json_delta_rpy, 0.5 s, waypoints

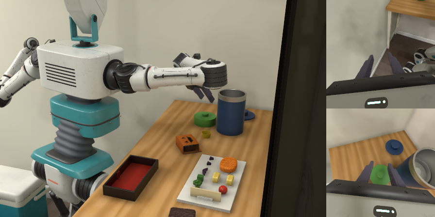R 490 -324 121, 63 -13 -77, -20 -98 0, 52. L 301 380 133, 51 -43 -74, -64 -77 0, 52. Base. Camera -935 -1092 707, 76 54 -37, 58 -82 0

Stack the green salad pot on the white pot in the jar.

{"right": {"position": {"x": -17.1, "y": -7.1, "z": -53.1}, "rotation": {"roll": 0.0, "pitch": 0.2, "yaw": 0.1}}, "left": {"position": {"x": -0.1, "y": 0.0, "z": 0.3}}, "base": {"forward": -0.2, "left": 0.0, "turn_left": 0.0}}
